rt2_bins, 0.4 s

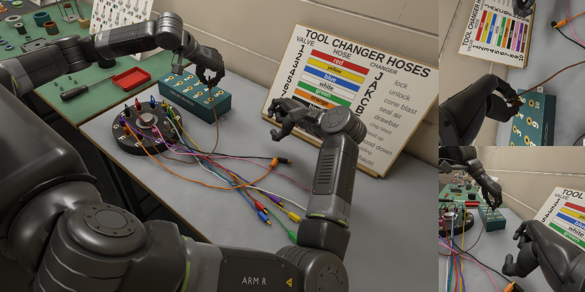R 534 -159 135, -15 53 -83, 70 65 29, 22, tips 17 21 106, 17 72 108, 7 44 74, -10 40 66, -21 39 60. L 580 96 145, 24 24 -94, -69 73 0, 8, tips 15 -33 124, 24 -56 126, 6 -56 125, -10 -43 56, -22 -42 51. Base. Camera 17 -406 645, 53 43 -73, 64 -77 0

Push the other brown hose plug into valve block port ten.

0 126 112 124 87 108 167 196 128 128 128 128 128 128 128 128 128 128 128 128 128 128 128 127 128 118 128 128 128 255 128 128 128 128 128 128 128 128 128 128 128 128 128 128 128 128 128 128
